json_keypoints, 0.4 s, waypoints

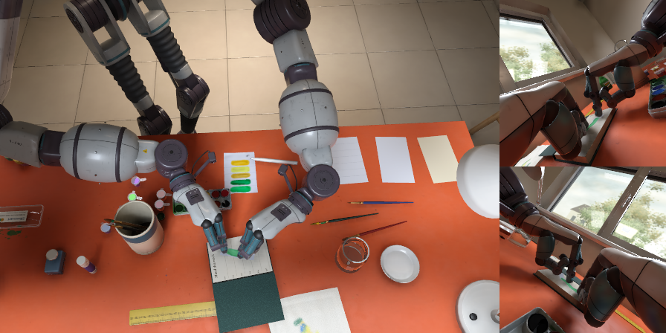R 668 -333 27, 63 -24 -74, 69 -27 67, 0, tips 30 54 100, 26 59 153, 8 54 93. L 721 -307 28, -5 -68 -73, 6 73 -68, 0, tips 30 -55 100, 26 -59 154, 8 -54 93. Camera 930 -517 997, -33 36 -87, 74 67 0
{"right": {"points": [592.4, -304.3, 116.1, 661.0, -330.7, 20.7, 674.8, -336.0, 34.2], "thumb": [30.0, 54.0, 100.0], "index": [25.9, 59.2, 153.5], "middle": [8.0, 53.9, 93.3]}, "left": {"points": [726.8, -225.3, 115.8, 722.0, -299.4, 21.0, 720.8, -314.0, 34.6], "thumb": [29.7, -54.7, 99.9], "index": [25.9, -59.4, 153.6], "middle": [8.4, -54.3, 92.9]}}

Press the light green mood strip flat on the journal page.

{"right": {"points": [580.3, -299.2, 171.7, 648.9, -325.6, 76.3, 662.7, -330.9, 89.8], "thumb": [30.0, 54.4, 99.7], "index": [25.9, 58.9, 153.5], "middle": [8.8, 54.2, 93.8]}, "left": {"points": [728.1, -211.8, 170.8, 723.3, -285.9, 76.0, 722.1, -300.6, 89.6], "thumb": [29.7, -55.1, 100.1], "index": [25.9, -59.1, 153.4], "middle": [8.1, -54.0, 92.6]}}
